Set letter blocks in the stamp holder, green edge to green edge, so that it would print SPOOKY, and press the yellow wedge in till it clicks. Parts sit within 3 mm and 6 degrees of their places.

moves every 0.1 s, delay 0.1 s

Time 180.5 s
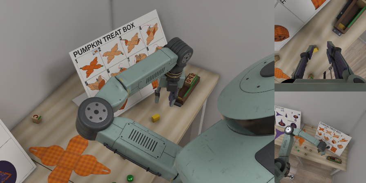C544 R522737480486598513598512514042e470682405

R459503443504472497500
R459503442503473496500
R459503443503475496500
R460503444503478497500
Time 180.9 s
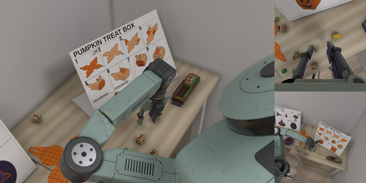C544 R506738457484598515586506551042e466685372

R464503450502482498500e515520430
R471502459501487498500e516519446
R481502474500492499500
R492501489
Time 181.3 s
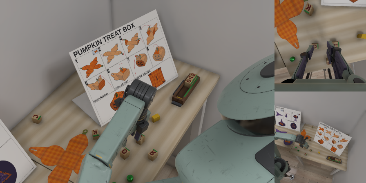C544 R492739436484598515570500572042e472693343

hold
hold
hold
R499507500496500496500
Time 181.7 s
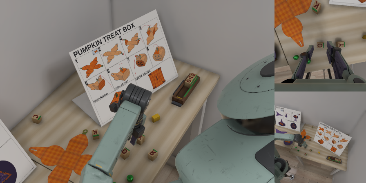C544 R490739433484598514568500573042e474694339

R498514501493500492500
R498521502490501489500
R499523502490501489500
R499520501493500493500
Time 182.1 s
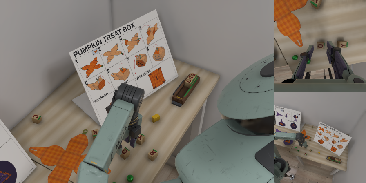C544 R489744434493600506568500573042e471695343

R500514500497500497500
R500507500
hold
hold
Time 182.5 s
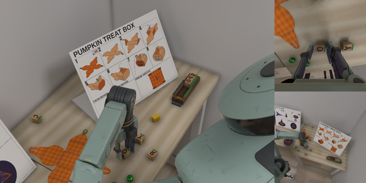C544 R489750434501600499568500573042e470698347

hold
R500500500500500500483
hold
hold
hold
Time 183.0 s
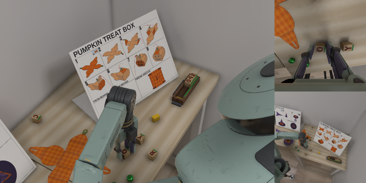C544 R489750434500600499568500573035e469698347

hold
R500500500500500500494
hold
hold
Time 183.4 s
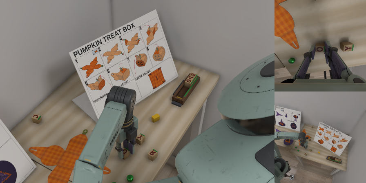C544 R489750434500600499568500573028e469698347

R500491500502500501500
R500477500504501502500
R504464507508506504500
R513457519515511506500
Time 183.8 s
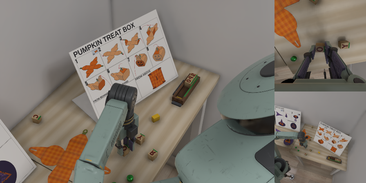C544 R489744434498600503569499572028e470696345

R523464533518516509500
R532478545518520511500e490498527
R538492552514523512500e486495545
R540498554510525511500e488491558
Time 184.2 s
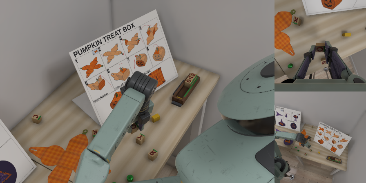C544 R499732449489596527585495553028e469693350

R540499554505526511500e491485565
R540500553501526510500e497483572
R541501553498527510500
R541501553497527510500
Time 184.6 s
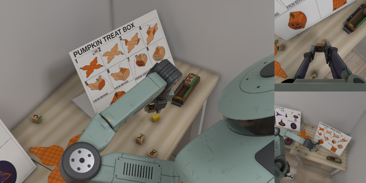C544 R515732470486592536598507519028e465687376

R540500553495526509500
R540500553491525507500
R540501552487525504500
R540502551483523501500
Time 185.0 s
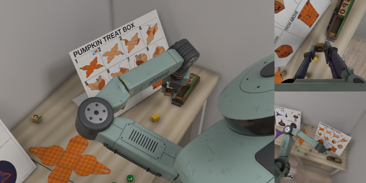C544 R531732492488594531597518482028e472680407

R539509549480521498500e540512574
R536522544478518495500
R525529531482513495500
R512526515491506497500
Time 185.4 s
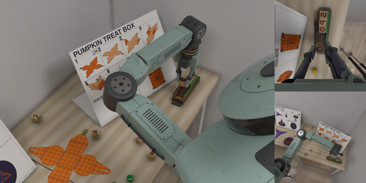C544 R546737511498600504588504453028e487684436

R503516504
hold
hold
hold
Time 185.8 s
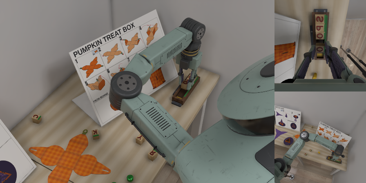C544 R547743513500600500587500450028e491689443

R500501500
R500503499
R501505499500501500500
R501505499
R500504500
